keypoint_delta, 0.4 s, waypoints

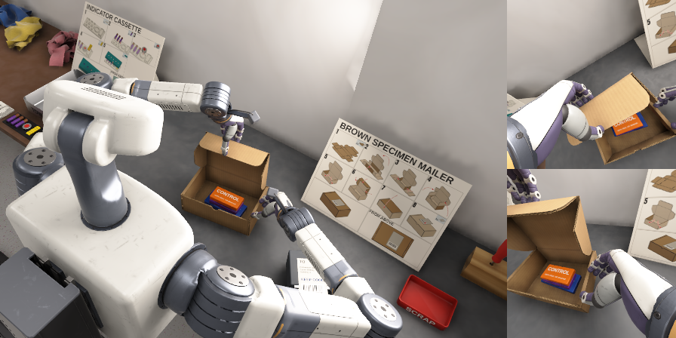R 85 1047 816, -65 71 28, 45 7 89, 44, tips 16 17 125, 21 76 126, 4 76 125, -12 77 122, -28 79 109. L -11 904 935, -7 98 -17, -39 -18 -90, 58, tips 15 -11 124, 21 -85 125, 4 -85 125, -12 -85 121, -27 -87 109. Base. Camera 1134, 5 73 68, 100 -6 0

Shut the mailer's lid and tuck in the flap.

R498511501503502502499502494t491501499i500501500m500500501r500500500l500500500 L504516509506503515494497486t501491500i500501500m500501500r500500500l500500500 B500500500
